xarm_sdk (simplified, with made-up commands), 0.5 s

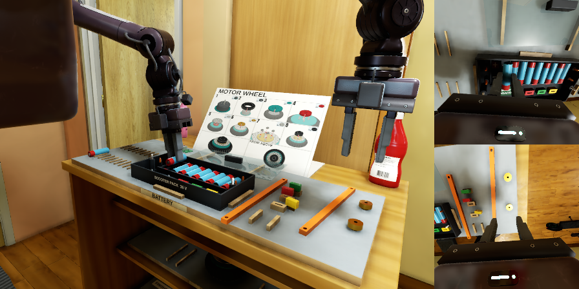R 474 -351 157, 0 0 -100, 0 -100 0, 40. L 461 75 60, 0 -21 -98, 2 -98 21, 17. Base. Camera -25 -410 280, 78 57 -26, 59 -80 3
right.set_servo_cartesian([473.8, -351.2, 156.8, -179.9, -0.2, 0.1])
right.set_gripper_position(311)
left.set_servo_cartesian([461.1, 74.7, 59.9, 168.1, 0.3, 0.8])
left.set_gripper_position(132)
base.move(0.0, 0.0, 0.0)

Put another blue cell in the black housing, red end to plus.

right.set_servo_cartesian([473.8, -351.0, 156.8, -179.9, -0.2, 0.1])
left.set_servo_cartesian([460.5, 75.2, 50.9, 167.9, 0.4, 0.6])
left.set_gripper_position(0)
base.move(0.2, -0.1, 0.0)
